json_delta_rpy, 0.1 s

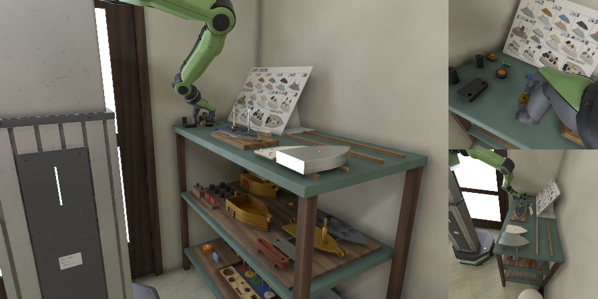R 263 -544 830, 30 -5 -95, 6 -100 7, 10, tips 18 29 107, 18 63 109, 6 45 64, -10 43 58. Base. Camera -866 -34 1050, 85 -46 -26, -48 -88 -1

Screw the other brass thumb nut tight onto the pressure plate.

{"arm": {"position": {"x": -0.7, "y": 11.4, "z": 13.6}, "rotation": {"roll": -1.7, "pitch": -0.3, "yaw": -1.8}, "grip": 0.00}}
